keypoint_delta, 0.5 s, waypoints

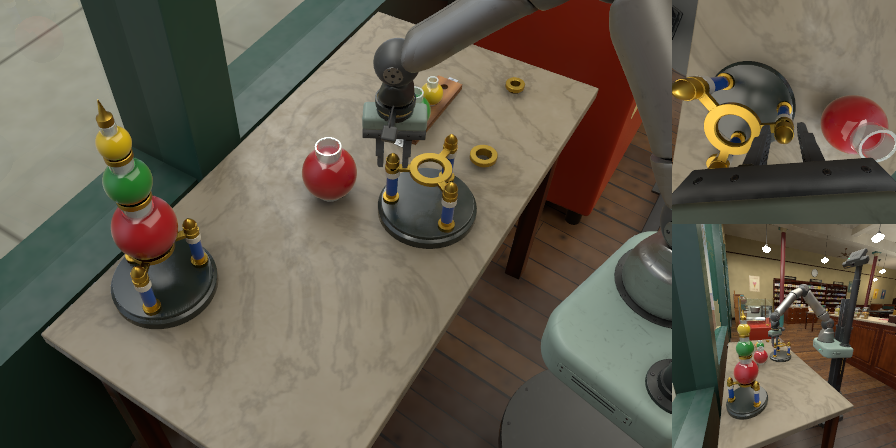R 80 947 939, 0 100 0, -100 0 8, 35. Base. Camera 1085, -2 77 64, 100 3 0

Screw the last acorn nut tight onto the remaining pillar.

R500500500487501541513501461 B500500500
